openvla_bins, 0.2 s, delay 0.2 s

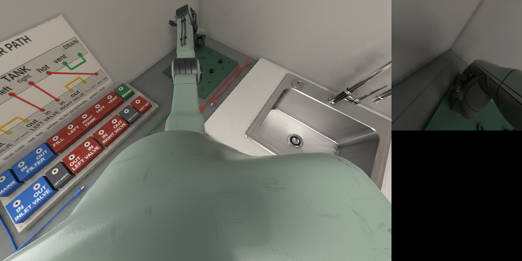R -1 -535 857, 0 41 91, 54 -77 34, 0, tips 22 41 129, 25 67 131, 8 52 82, -13 49 73. Base. Camera 1473, 0 -41 -91

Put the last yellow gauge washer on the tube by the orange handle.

128 126 124 128 128 128 0 128 128 128 128 128 128 128 128 128 128 128 128 128 128 128
